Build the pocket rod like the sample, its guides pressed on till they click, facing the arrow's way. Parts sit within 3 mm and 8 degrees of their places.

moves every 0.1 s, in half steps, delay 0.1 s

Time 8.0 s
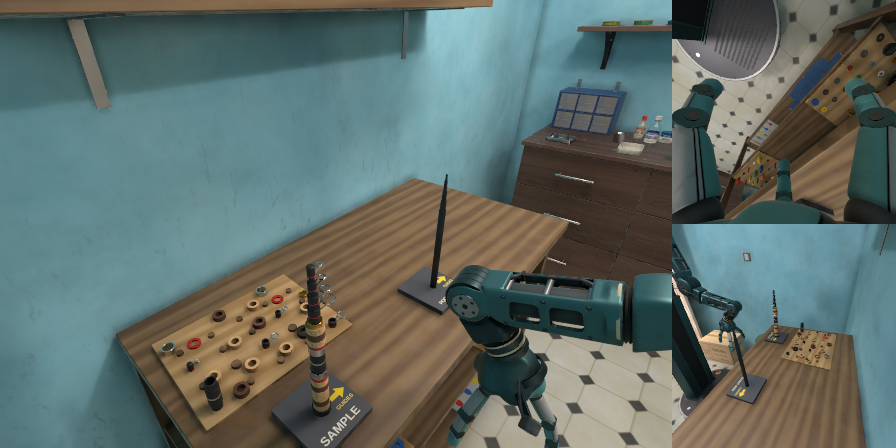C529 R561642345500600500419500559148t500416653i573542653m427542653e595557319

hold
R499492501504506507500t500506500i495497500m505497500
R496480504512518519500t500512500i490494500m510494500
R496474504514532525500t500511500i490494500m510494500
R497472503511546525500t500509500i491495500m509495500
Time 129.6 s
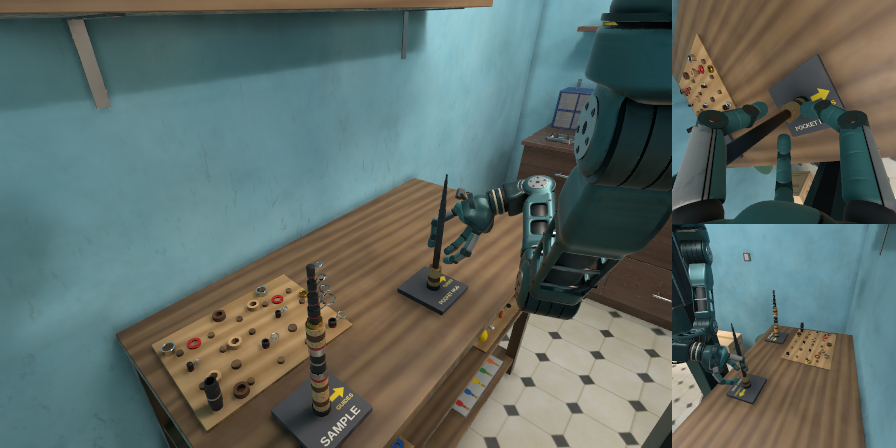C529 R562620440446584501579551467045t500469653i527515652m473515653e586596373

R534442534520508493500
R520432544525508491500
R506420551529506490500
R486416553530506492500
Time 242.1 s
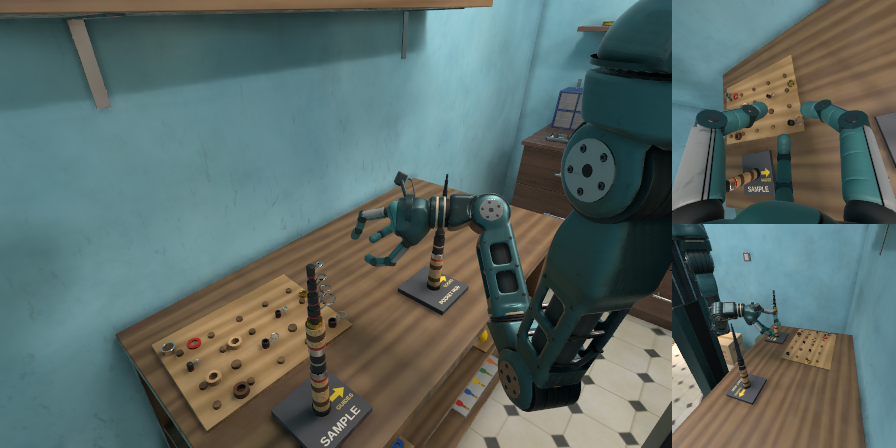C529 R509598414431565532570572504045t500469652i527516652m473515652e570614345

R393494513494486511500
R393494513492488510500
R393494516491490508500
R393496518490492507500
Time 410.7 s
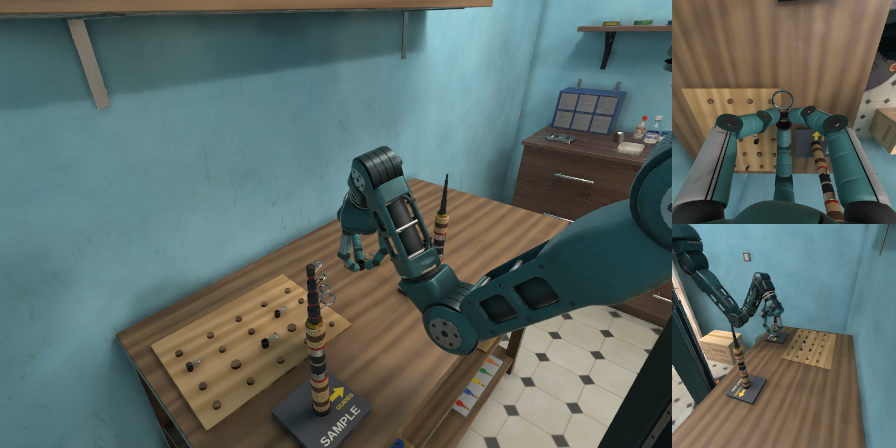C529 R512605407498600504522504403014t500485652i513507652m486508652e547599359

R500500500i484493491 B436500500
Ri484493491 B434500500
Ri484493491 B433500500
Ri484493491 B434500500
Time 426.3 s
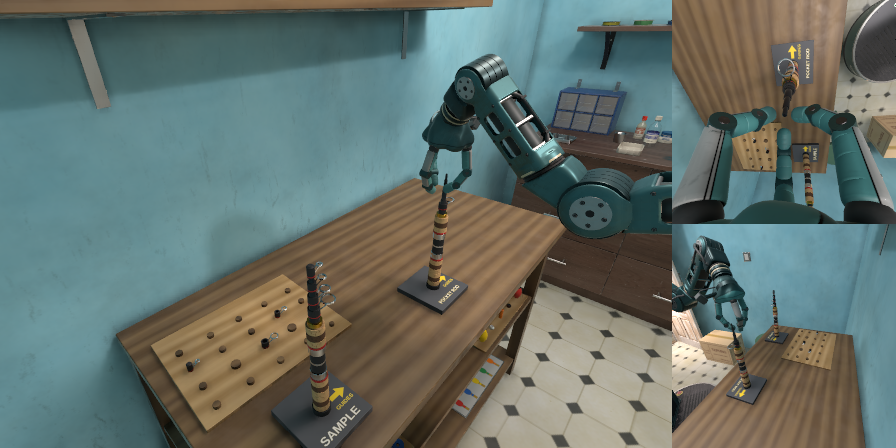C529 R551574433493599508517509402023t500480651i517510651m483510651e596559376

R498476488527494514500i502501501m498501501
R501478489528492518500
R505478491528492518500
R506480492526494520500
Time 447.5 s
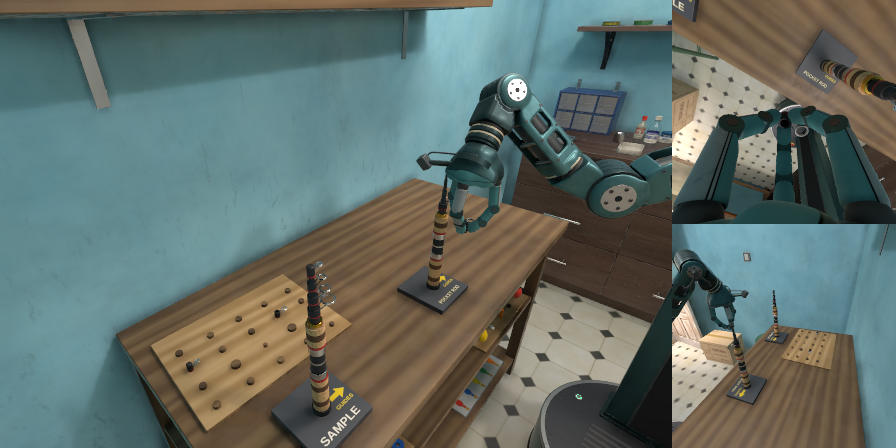C529 R559585407497600497568504573010t500487652i513507652m489506652e623568407

Rm516493491
R500494502m516493491 B500500500
R497480508m516493491
R492464513m516493491
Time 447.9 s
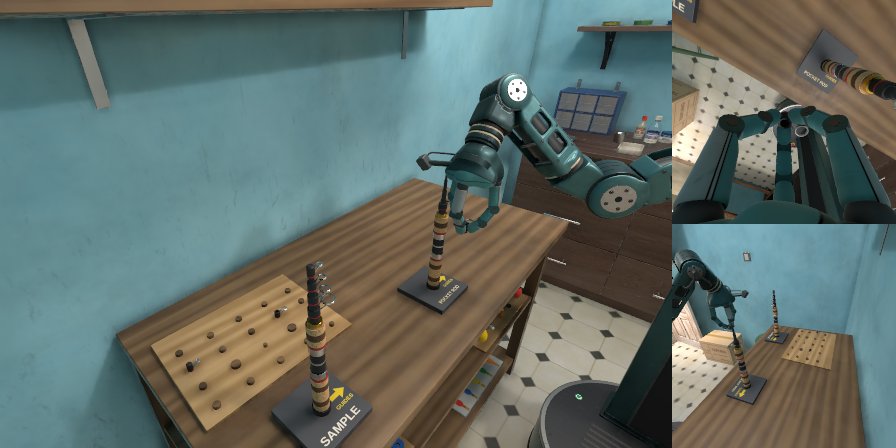C529 R559584407497600497568504573010t500487652i513507652m489506652e623568407

R486448518m516493491
R479438525m516493491
R474430534m516493491
R473430540m516493491
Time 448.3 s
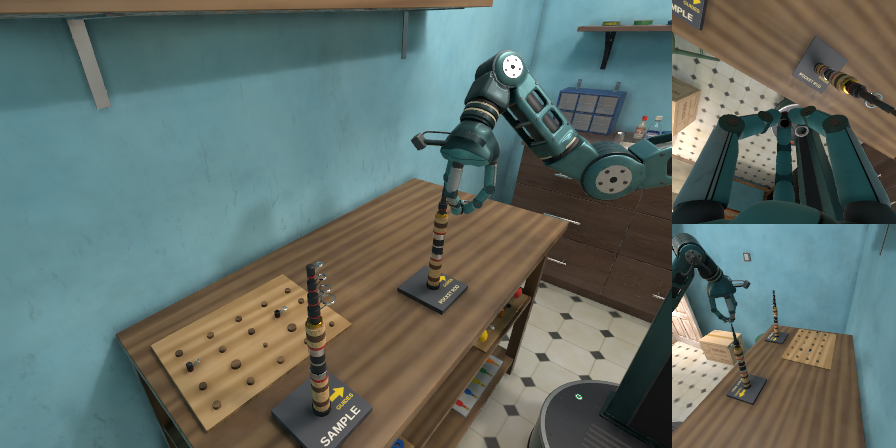C529 R556574411497600497568504573010t500487652i513507652m489506652e620558410

R480440543m516493491
R490454546m516493491
R504472548m516493491
R515486550m516493491
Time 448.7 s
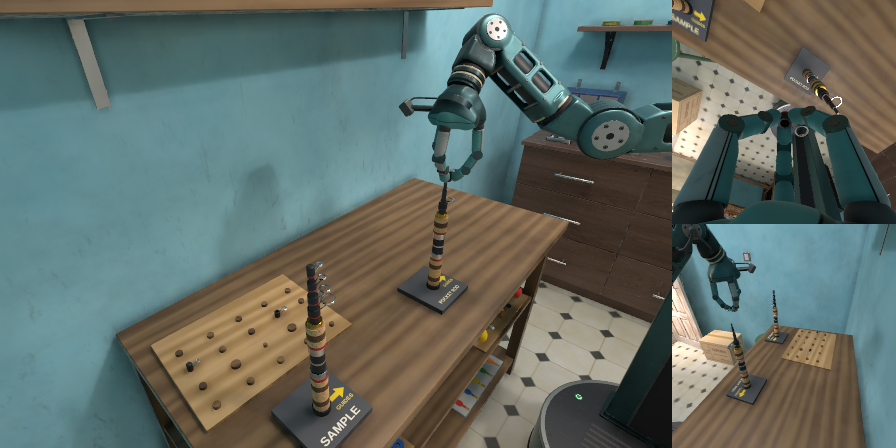C529 R552560421497600497568504573010t500487652i513507652m489506652e618539417

R525500549m516493491
R528506545m516493491
R521506534m516493490
R511502525m516493490
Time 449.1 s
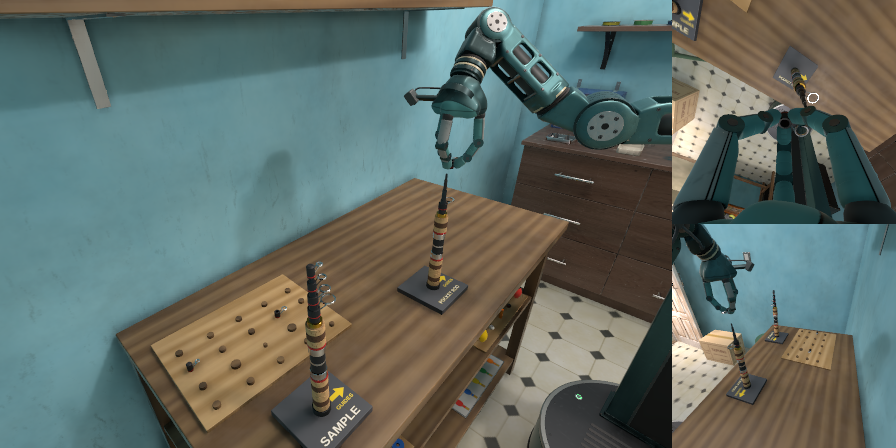C529 R556560431497600497568504573010t500487652i513507652m489506652e620540422

Rm516493491
R502498502m516493491
Rm516493491
Rm516493491
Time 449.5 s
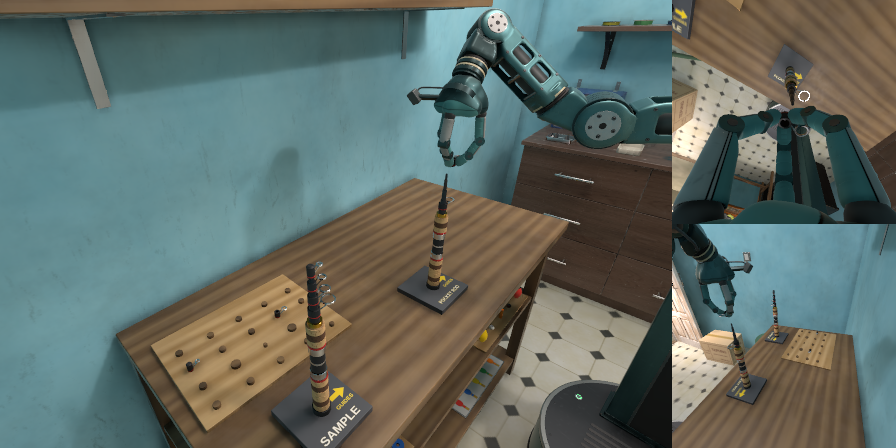C529 R558560434497600497568504573010t500487652i513507652m489506652e621540424

Rm516493491
Rm516493491
Rm516493491
R500500500m516493491
Rm516493491
R500500500m516493491
R498502502t501515492i480488487m521491487
R496510513500500498500t501520488i473484481m527487480
R494520519500498498500t501521488i473484480m528486480
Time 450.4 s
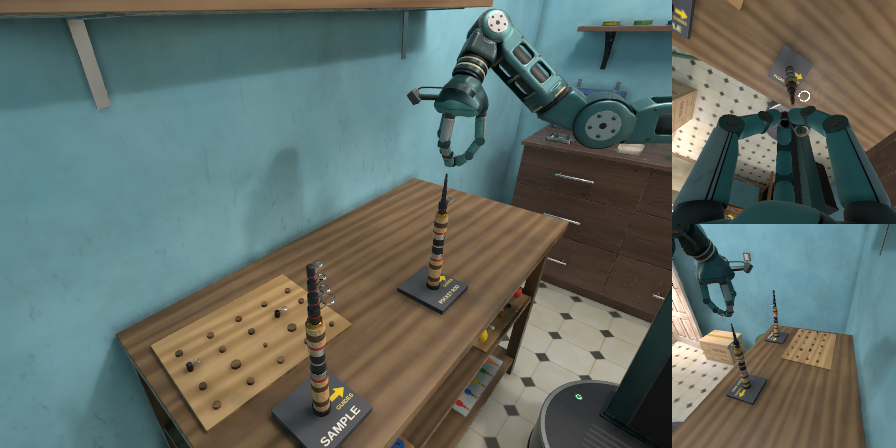C529 R558561434497600497568504573010t500487652i512507652m489506652e621540424

R496532515500498498500m527487480
R497538506m527487480
R500538500m527487480
R500532500m527487480
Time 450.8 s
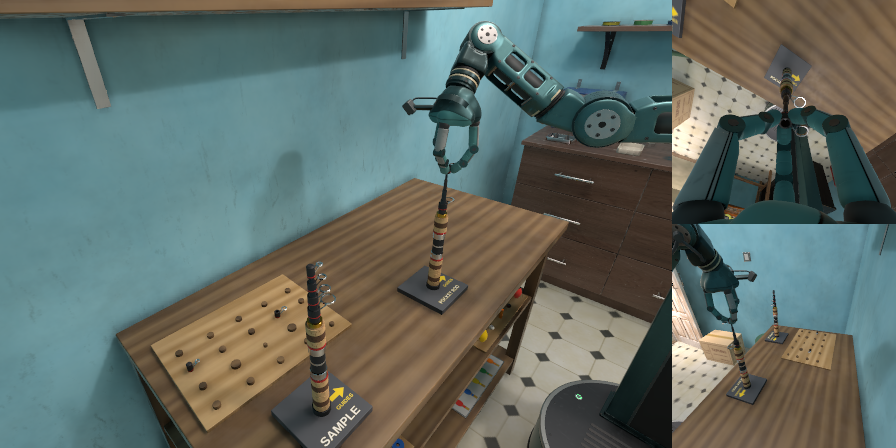C529 R557567437498600497568503574009t500488651i513507652m490506651e621541425

R500530500m527487480
R500526500m527487480
R500522500i472484479m527487480
R500516500t501519488m527487480
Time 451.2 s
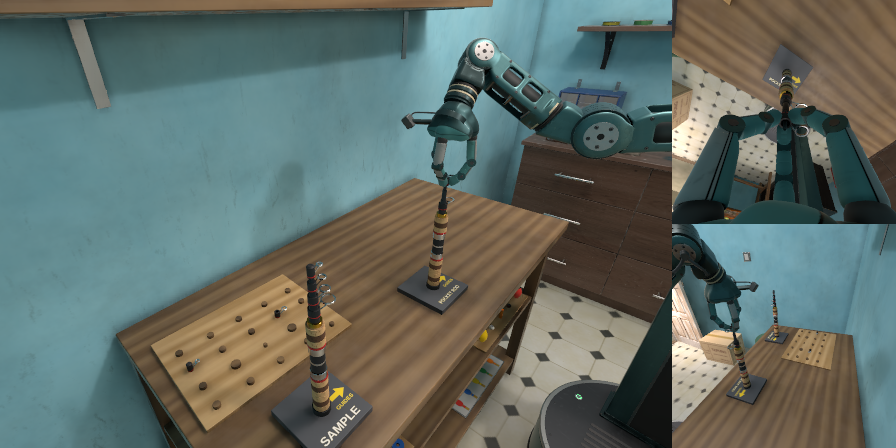C529 R557574437498600497568503574009t500488651i513507652m490506651e622546425

R502514500t501519488m527488480
R502514500t501520488m527488480
Rt501519488m527488480
Rt501519488m527488480
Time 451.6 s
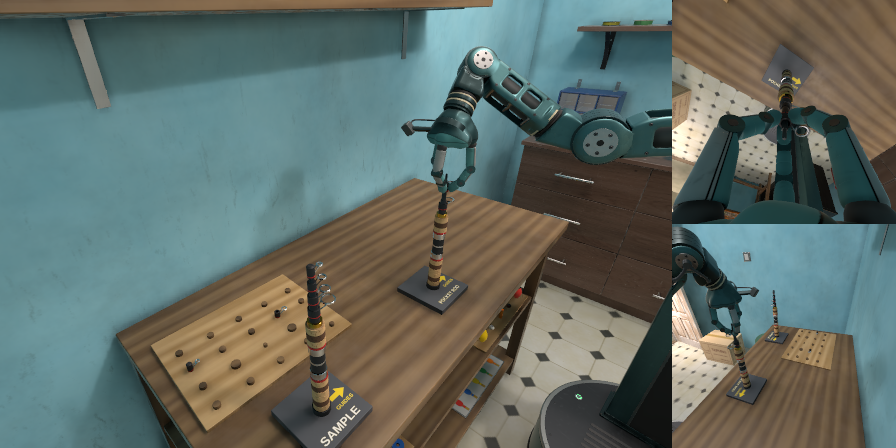C529 R557577437498600497568503574009t500488651i513507652m490506651e623548424

Rt501519488m527488480
Rm527488480
R500500500500498500500t501526483i465480470m534484471
R500504500t501536471i456474450m543477452
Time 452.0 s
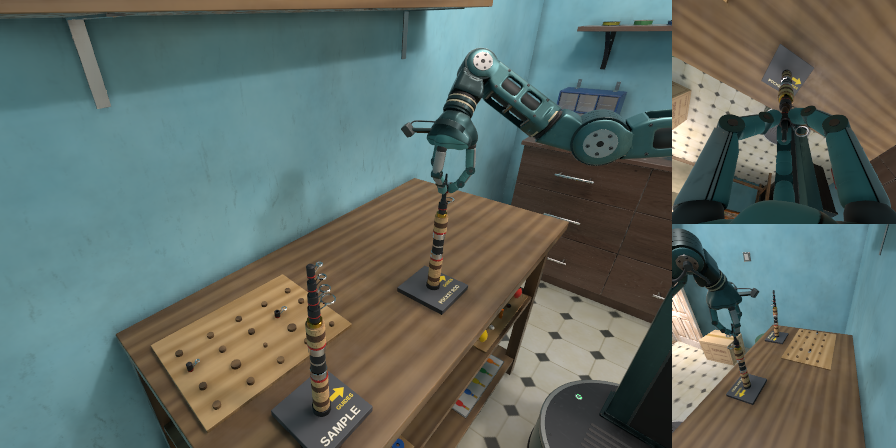C529 R557577437498600497568503574009t500488651i513507652m490506651e623549424

R500508500t501536470i455474448m544477450
R500512500502498500500t501536471m543477451
R500512500t501535471m543478451
R500512500500498500500t501535472m543478451
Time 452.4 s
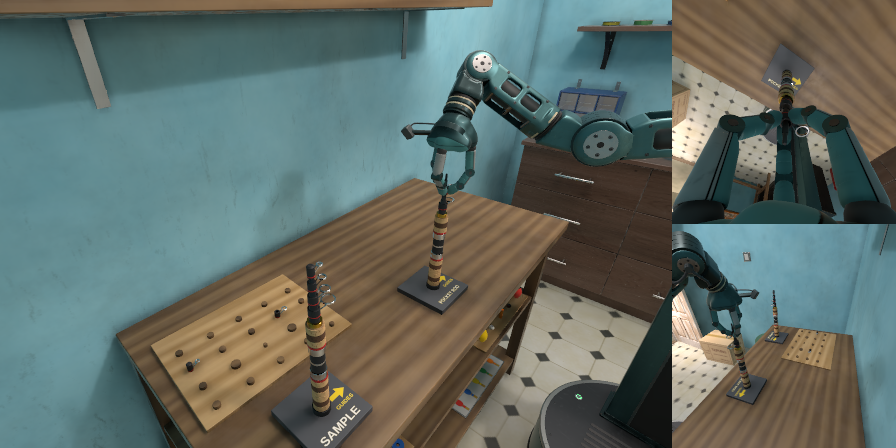C529 R557579437498600498567503575007t500489650i513507651m491505651e623549424

R498512500t501535472m543478451
R500512502500498500500t501535472m543478451
R500512502500498500500t501535472i455474448m543478452
R498512500t501535472m543478452
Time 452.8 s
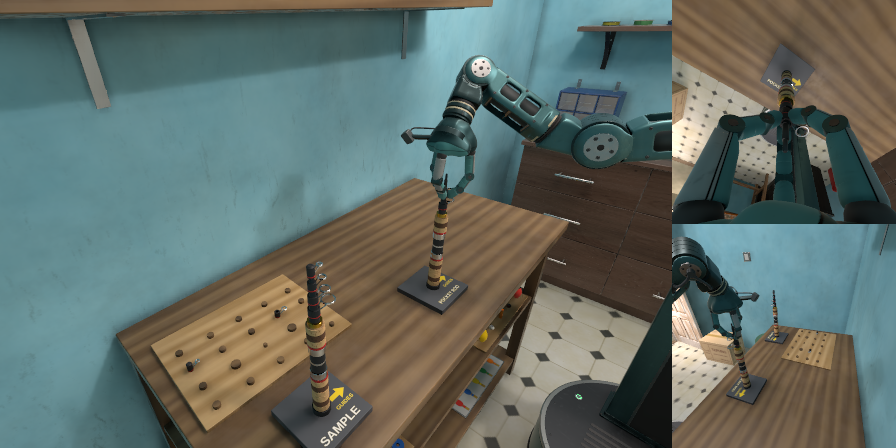C529 R557581437498600498565503576007t500489650i513507651m491505651e623550424

R498512500t501535472i455474447m543478451
R500516500t501535472i455474448m543478451
R500520500t501535472i455474450m543478452
R500524500t501535472m543478452
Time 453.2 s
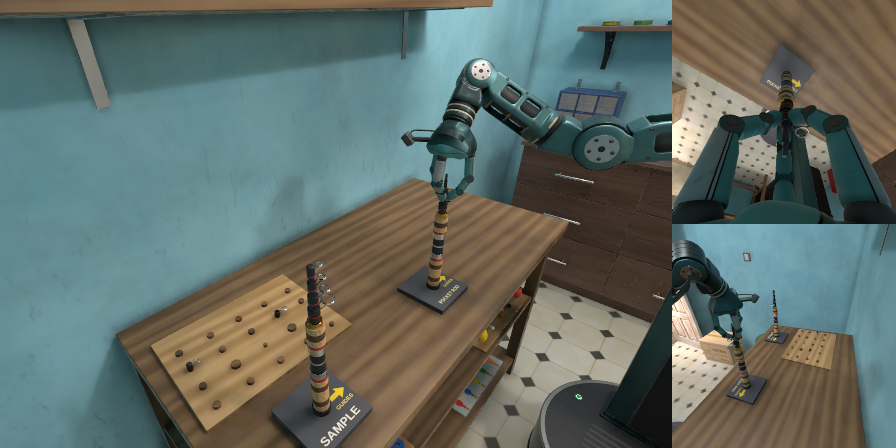C529 R557582437498600498565503576007t500489650i513507651m491505650e623551424

R500528500t501535472m543478452
R498532500t500536470m542476451
R498536502
R498540502
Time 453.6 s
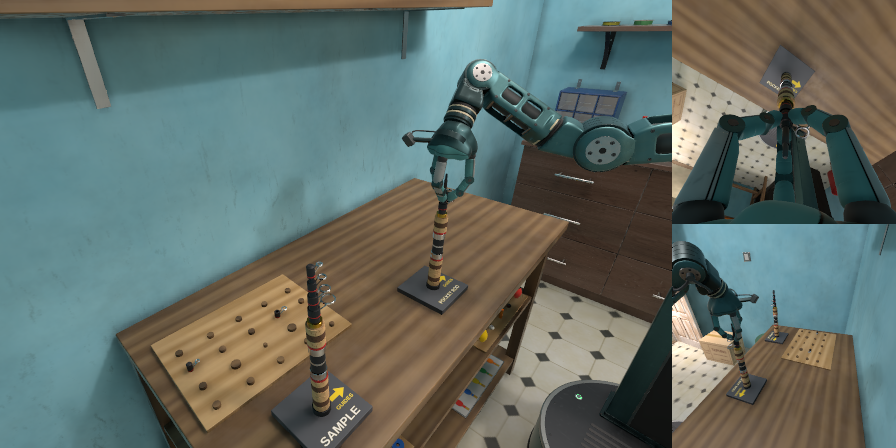C529 R557582437497600498565503576007t500490650i513507651m491505650e623552424

R498546502
R498550502
R498554502
R490506503500500498500
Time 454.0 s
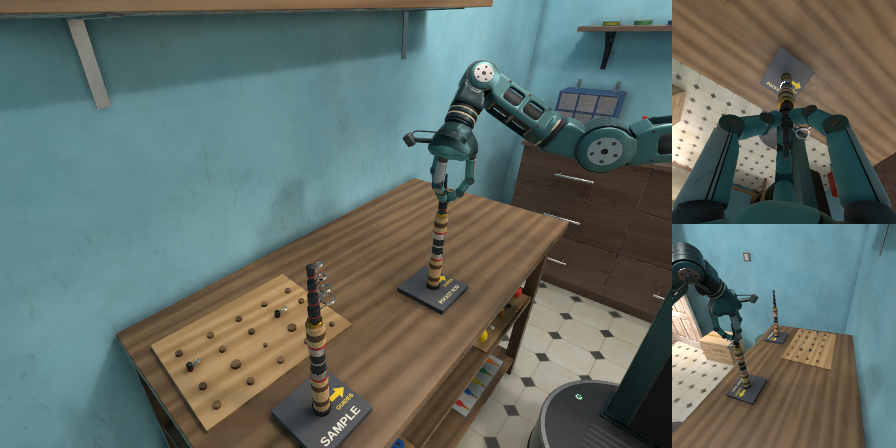C529 R557583437495600499565504576007t500490650i513507651m491505650e623552424

hold
hold
hold
hold
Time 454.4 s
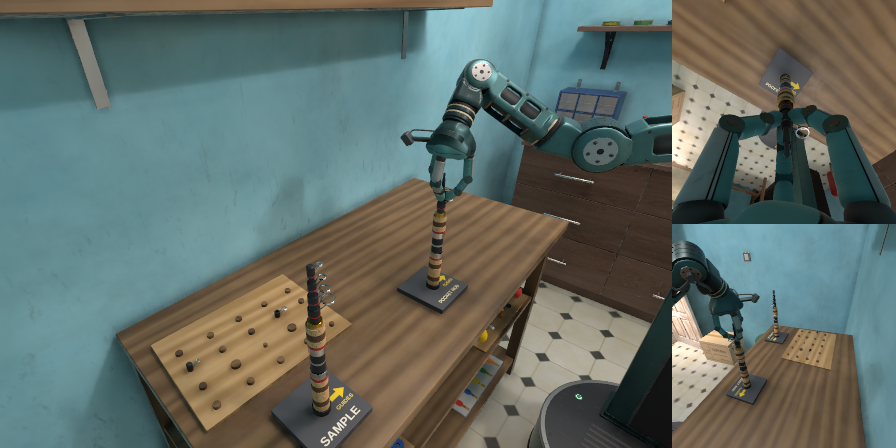C529 R556582437496600499565503576007t500490650i513507651m491505650e623552424

hold
Rt500528480i462478466m535480467
R494508503t500510495i485491492m514492492
Rt500499500i500500501m500500501
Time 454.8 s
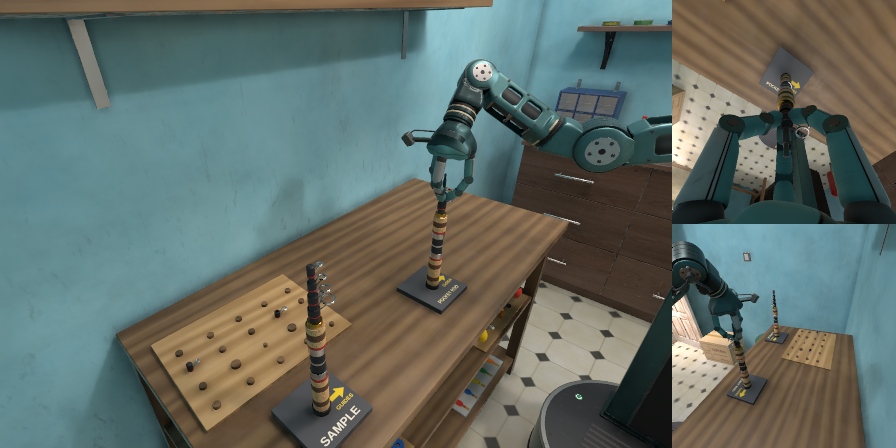C529 R556582437496600499565503576007t500490650i513507651m491505650e623552424

R496508501t500499500i501500500m500500499
R496508501t500499499i501501500m500500499
R496504501t500499499i501501499m499500499
R496492503t500497499i503502499m498501499
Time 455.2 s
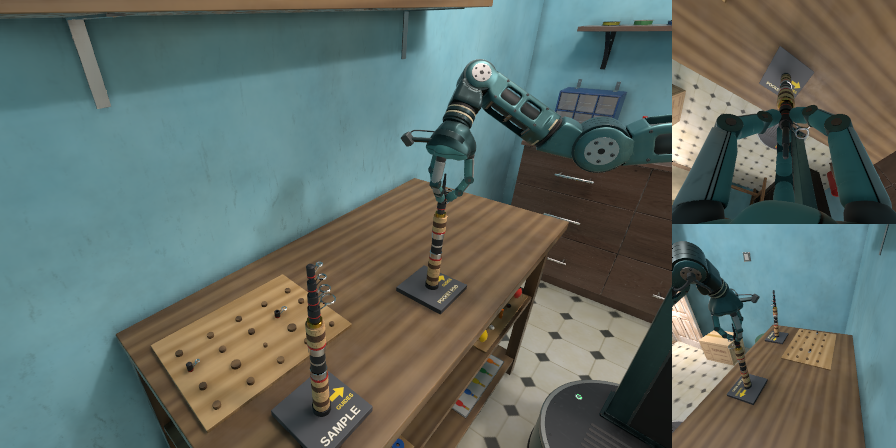C529 R556583437496600499565503576013t500487650i515509652m488507651e623552424

R499478504t500496500
R499458506t500498500i502501500
R499444508
R498438512t500499501i500500501m498501501
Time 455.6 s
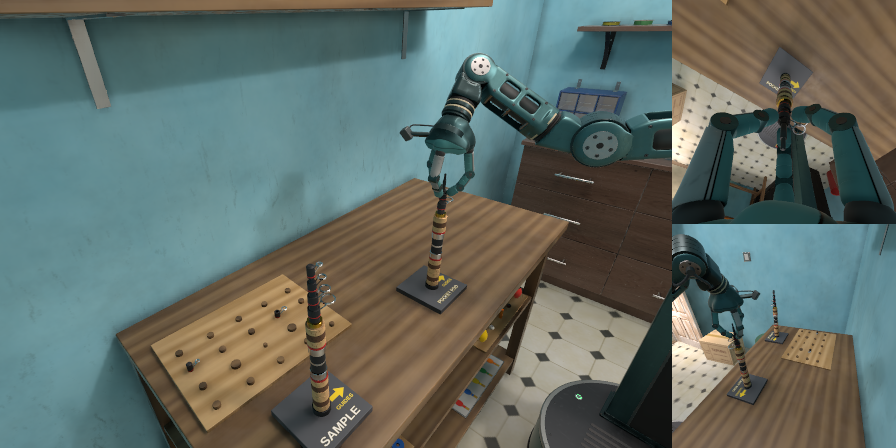C529 R555578438496600499565503576019t500483650i517510651m486508650e623548425

R496440513501500504500t500497502i501500501m497502502
R490446513508498515500t500496502m496502502
R485456510518498530500
R485464506526496541500t500498501m498501501
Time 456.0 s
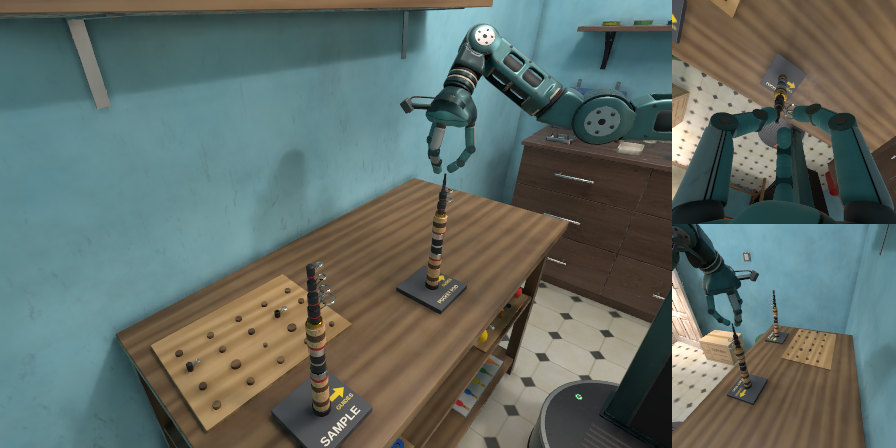C529 R553564441488599503564505577023t500480652i518510652m483510652e622542426

R490466499531494548500i501501500
R501470490535492550500t500499500
R513474480539490549500t500499500
R524482470545486548500
